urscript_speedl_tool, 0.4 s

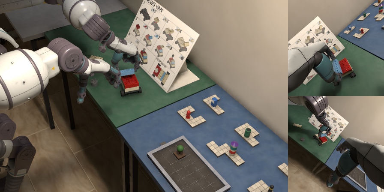R -152 858 967, 0 100 0, 75 0 66, 119, tips 21 -14 152, 30 130 154, 6 130 155. L -58 985 1249, 1 100 1, -95 1 -30, 38, tips 21 -16 153, 21 -94 155, 9 -56 78. Camera 1103, 1 67 74, 100 -2 0

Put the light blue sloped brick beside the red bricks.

speedl(in_tool([0.000, 0.000, 0.000, 0.00, 0.00, 0.00]), a=5) # right
rq_move(0) # right
set_thumb([0.000, 0.000, 0.000]) # right
set_index([0.000, 0.000, 0.000]) # right
set_middle([0.000, 0.000, 0.000]) # right
speedl(in_tool([-0.074, -0.020, 0.029, 0.00, -0.01, 0.00]), a=5) # left
rq_move(206) # left
set_thumb([0.000, 0.003, 0.000]) # left
set_index([0.000, 0.000, 0.000]) # left
set_middle([0.000, 0.000, 0.000]) # left
